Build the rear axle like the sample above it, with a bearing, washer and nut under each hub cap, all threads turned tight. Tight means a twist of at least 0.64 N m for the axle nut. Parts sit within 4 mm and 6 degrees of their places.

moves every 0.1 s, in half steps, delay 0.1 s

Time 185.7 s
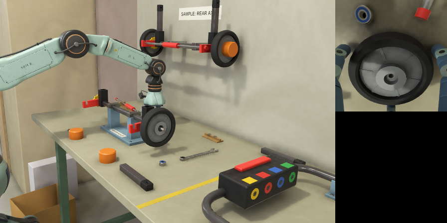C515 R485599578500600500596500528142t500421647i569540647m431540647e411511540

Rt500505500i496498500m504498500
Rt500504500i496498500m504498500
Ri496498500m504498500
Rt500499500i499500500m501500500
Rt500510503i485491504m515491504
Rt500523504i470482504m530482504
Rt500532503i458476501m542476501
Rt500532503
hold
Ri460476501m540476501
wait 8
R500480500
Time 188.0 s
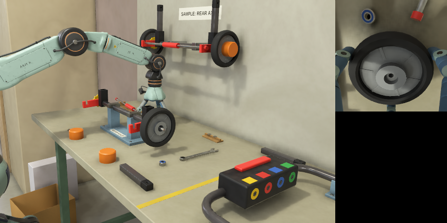C515 R485592578500600500596500528132t500426647i564537647m436537647e410509539

R496474502486468492500
R494476500481458491500
R493474502480454492500
R492472503479454494500
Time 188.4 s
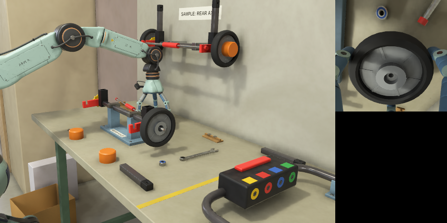C515 R484585578506599491587499549132t500426647i564537647m436537647e406505541

R492476503476454494500
R493474502474454495500
R492474503474456498500
R490476502473456500500
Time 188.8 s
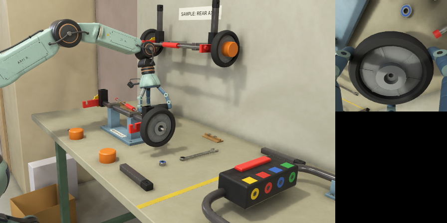C515 R483580578516596478565506576132t500426647i564537647m436537647e402502544

R492476503472456501500
R493474502472458501500
R493476502473462502500i460474501m539475501
R494482500479472502500
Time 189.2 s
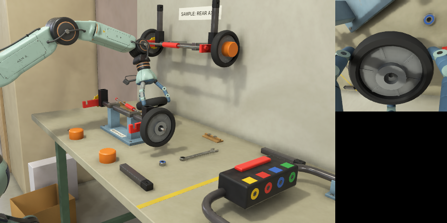C515 R481574578525590466536524590132t500426647i564537647m436537647e398500547

R496488502485480502500
R497494500490490502500
hold
hold
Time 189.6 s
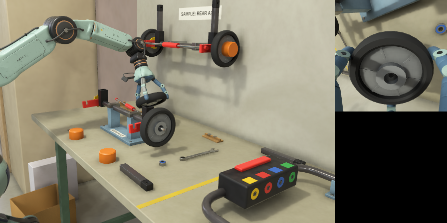C515 R480571578530586459521536591132t500426647i564537647m436537647e396499549

hold
B500502500
B499507500
B498513500
B497519500
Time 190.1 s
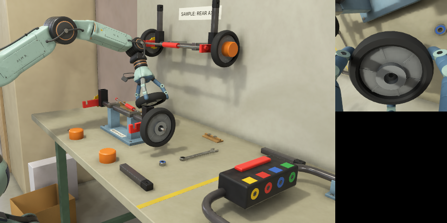C515 R480571578530586459521536591132t500426647i564537647m436537647e396500550

B496525500
B495529500
B495532500
B494534500
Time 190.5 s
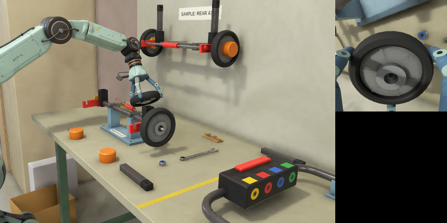C515 R472571586530586459521536591132t500426647i564537647m436537647e388500557

B494533500
Rt500530503i460473501m538474501 B495532500
B496529500
B496525500
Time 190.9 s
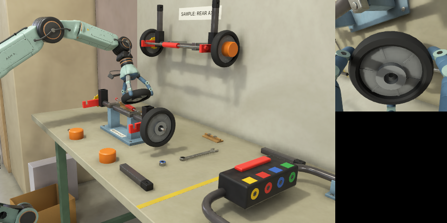C515 R461571596530586459521536591132t500426647i564537647m436537647e377500567

B497520500
B498514500
B499507500
B500504500
